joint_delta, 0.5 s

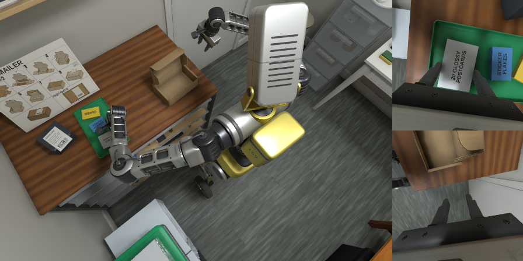R joints 77 31 -62 99 68 -103 -37, 501 -120 1078, 26 3 -97, 96 11 26, 40. L joints 57 68 -76 90 53 -81 113, 430 495 882, 4 42 -91, 100 -9 1, 74. Torso joints 473. Base. Camera -73 398 1921, 25 -24 -94, -59 -80 5

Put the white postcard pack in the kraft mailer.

R501500500500501499500500 L583535510649531403459496
